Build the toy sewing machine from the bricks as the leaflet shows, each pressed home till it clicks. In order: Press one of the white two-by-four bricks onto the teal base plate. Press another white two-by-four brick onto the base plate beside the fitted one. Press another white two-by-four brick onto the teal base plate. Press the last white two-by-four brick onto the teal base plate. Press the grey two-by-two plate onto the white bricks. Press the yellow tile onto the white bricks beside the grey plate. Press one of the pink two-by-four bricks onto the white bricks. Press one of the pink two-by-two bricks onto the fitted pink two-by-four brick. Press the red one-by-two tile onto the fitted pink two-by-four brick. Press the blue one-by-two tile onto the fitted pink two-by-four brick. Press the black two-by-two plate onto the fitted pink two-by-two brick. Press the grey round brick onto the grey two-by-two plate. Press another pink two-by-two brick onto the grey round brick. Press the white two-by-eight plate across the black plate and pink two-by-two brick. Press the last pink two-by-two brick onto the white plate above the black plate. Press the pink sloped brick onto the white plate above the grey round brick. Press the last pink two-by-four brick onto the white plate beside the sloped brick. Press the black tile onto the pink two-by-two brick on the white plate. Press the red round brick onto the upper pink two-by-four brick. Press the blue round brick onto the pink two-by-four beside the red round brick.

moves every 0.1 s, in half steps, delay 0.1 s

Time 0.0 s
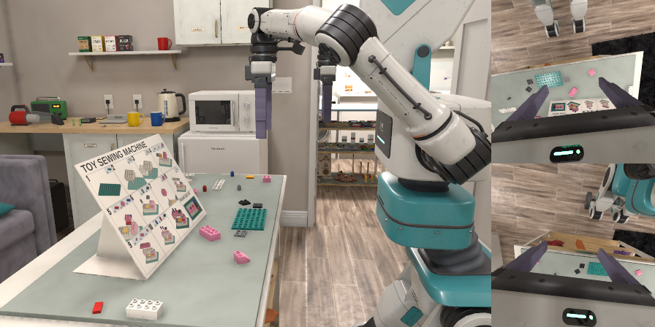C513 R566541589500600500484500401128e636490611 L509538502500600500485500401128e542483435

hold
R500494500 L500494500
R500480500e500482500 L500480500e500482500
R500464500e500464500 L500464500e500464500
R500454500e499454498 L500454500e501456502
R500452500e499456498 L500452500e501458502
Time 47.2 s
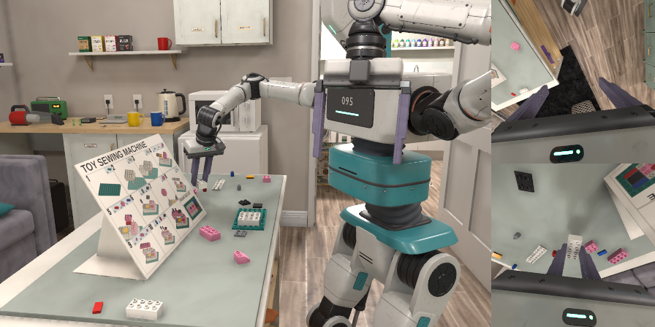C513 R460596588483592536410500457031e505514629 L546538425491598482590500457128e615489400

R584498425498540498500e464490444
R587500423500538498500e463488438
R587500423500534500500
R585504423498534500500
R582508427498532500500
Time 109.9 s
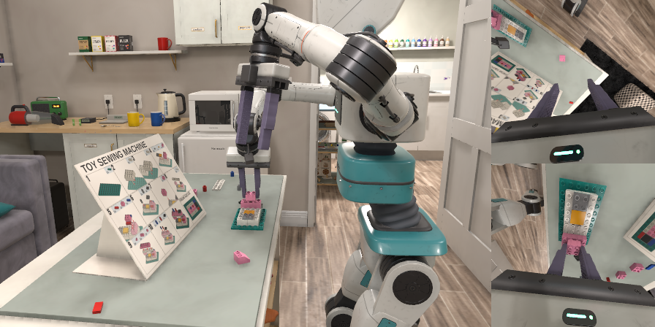C513 R501597558505592538401500512031e520516601 L501539466484598489557500418073e542497410

R499504498
R500508500
R502512499
R500516500
R500520500
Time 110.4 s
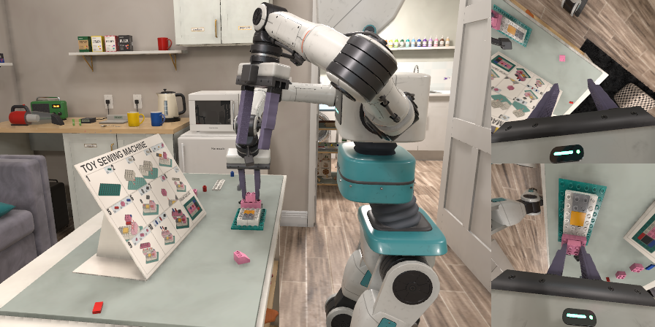C513 R501598557505592540401500512031e519517600 L501538466484598489557500418073e542497410

R500522500
R501520502
R501516502
R501510502
hold
R500508500498500501500
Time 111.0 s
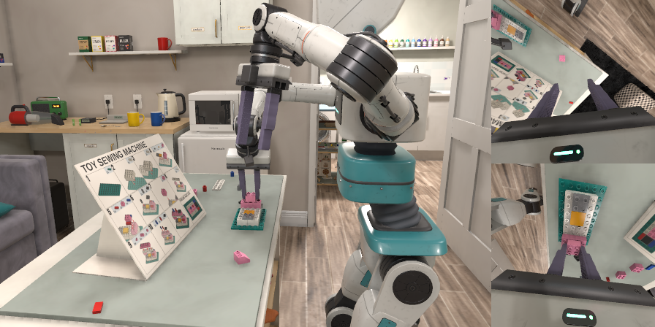C513 R501598557505592539401500512031e519517600 L501539466484598489557500418073e542498410

hold
hold
R500502500
R502494499
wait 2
R500502500
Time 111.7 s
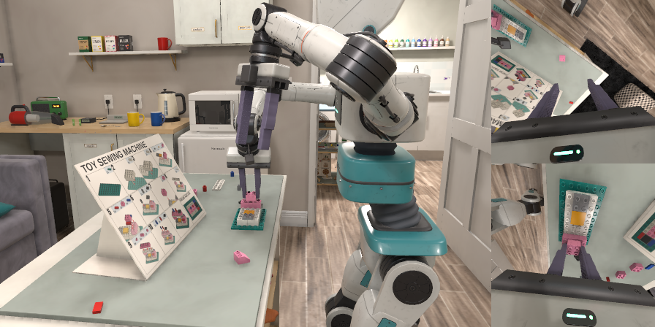C513 R502597557504592539401500512031e520516601 L501539466484598489557500418073e542497410

R500504500
R500508500
R500512500
R500516500
R500520500
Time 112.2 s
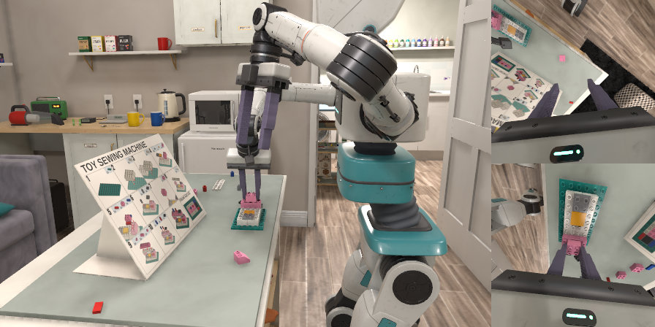C513 R502598557504592540401499512031e519517600 L501538466484598489557500418073e542497410

R500522500
R500520500
R500516500
R500510500
hold
hold
